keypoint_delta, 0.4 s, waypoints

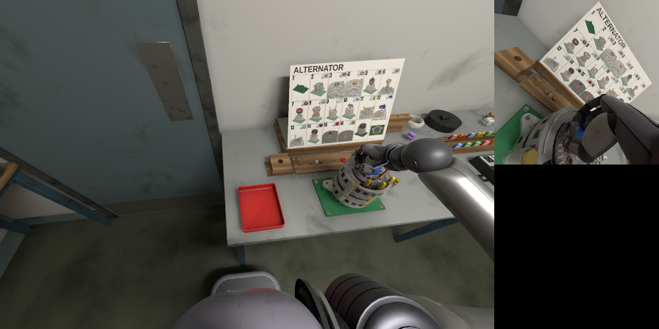R 337 447 311, 0 100 0, 7 0 100, 4, tips 14 27 90, 16 49 92, 6 37 55, -8 34 50. Base. Head -6 54. Camera 612, 0 81 58, 100 0 0

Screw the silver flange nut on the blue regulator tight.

R499500500527500508477500492t500501501i499501500m500500507r500499506 B500499500
